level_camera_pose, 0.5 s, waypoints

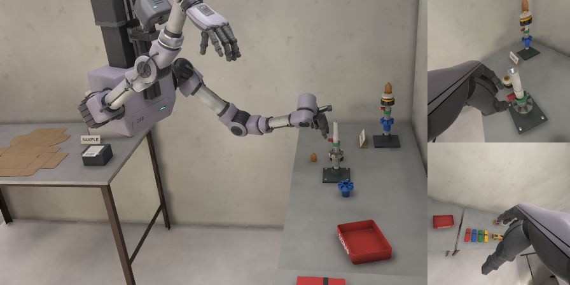R -33 370 1305, 0 100 0, 77 0 -64, 96, tips 15 -12 123, 26 105 124, 5 106 125, -16 106 122, -40 102 103. L 368 955 1901, 24 97 -7, -25 0 -97, 27, tips 15 -25 125, 22 -67 125, 5 -68 125, -11 -40 66, -27 -38 59. Base. Camera 1912, -6 44 90, 99 13 0
R492593576500600500577500436096t500500500i500500500m500500500r500500500l500500500 L592739725524597493475500403027t500500500i500500500m500500500r500500500l500500500 B500500500

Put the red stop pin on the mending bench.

L594737725525597494478500402025t500498499i500499500m500501499r500499500
